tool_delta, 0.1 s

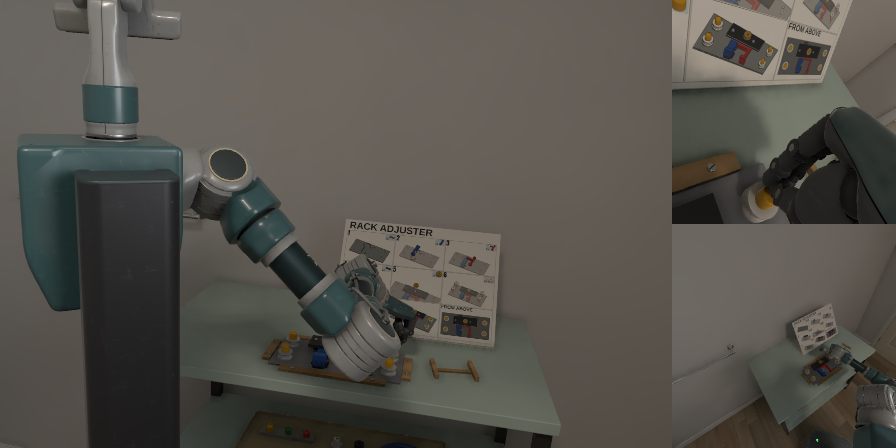R 172 568 1223, 9 99 5, 86 -10 49, 0, tips 15 46 122, 24 52 126, 7 54 126, -10 40 64, -22 40 57. Base. Camera 1478, 2 23 97, 100 -7 0

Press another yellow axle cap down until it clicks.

R497496519502499501500t501496502i499496499m500496498r500500500l501500500 B500500500
